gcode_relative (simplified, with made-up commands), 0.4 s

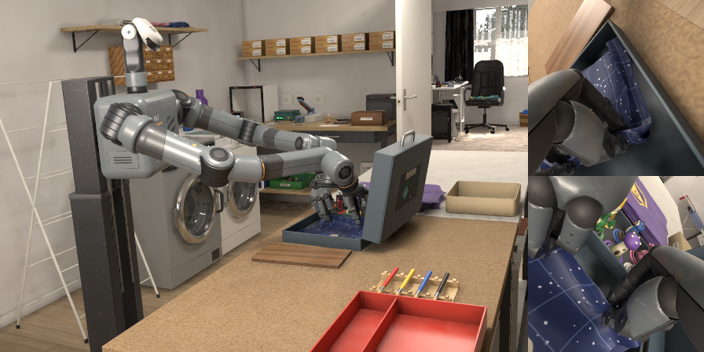R 719 12 43, 21 0 -98, 26 96 6, 0, tips 18 37 123, 24 53 126, 6 48 123, -14 43 56. L 613 58 41, 26 12 -96, 23 96 19, 0, tips 14 -37 124, 24 -51 125, 6 -53 126, -14 -43 56. Base. Camera 809 -1771 546, -21 96 -19, 98 20 -5

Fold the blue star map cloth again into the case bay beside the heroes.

T1 G91 G1 X6.1 Y20.3 Z-8.7 A0.2 B-0.2 C0.0 S0.0
T2 G91 G1 X6.3 Y20.6 Z-8.1 A0.5 B0.2 C0.1 S0.0
